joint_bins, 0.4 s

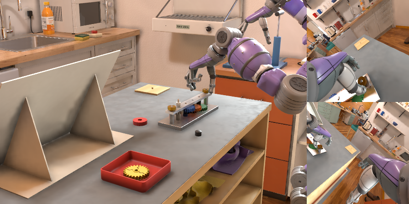R joints 156 17 -80 126 -87 99 -71, 353 38 215, 0 0 -100, 100 0 0, 96, tips 15 -12 123, 21 106 124, 4 106 125, -13 107 122. L joints 68 63 -16 118 68 -85 17, 504 292 76, 0 0 -100, -96 29 0, 57, tips 15 -10 125, 23 -82 125, 6 -82 125, -10 -41 66. Torso joints 353. Base. Camera 208 1703 489, 31 -90 -31, -95 -32 -1

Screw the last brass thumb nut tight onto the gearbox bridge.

128 128 128 128 128 128 128 255 128 128 128 128 128 128 128 128 128 128 128 128 136 123 122 120 124 125 123 123 128 127 128 128 128 128 128 128 128 128 128 128 128 128 128 128
